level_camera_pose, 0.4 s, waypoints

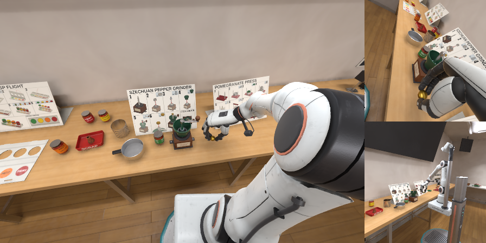R 167 606 429, -1 100 -1, -93 0 38, 18, tips 21 46 176, 34 86 178, 9 85 177, -14 60 80, -31 60 72. Base. Head -1 48. Camera 1550, 0 74 67, 100 0 0
R542652357499600499407500538018t500500500i500500500m500500500r500500500l500500500 B500500500 E500500

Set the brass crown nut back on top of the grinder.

R529631361500600499400499497003t502522493i498488496m499490496l501500500
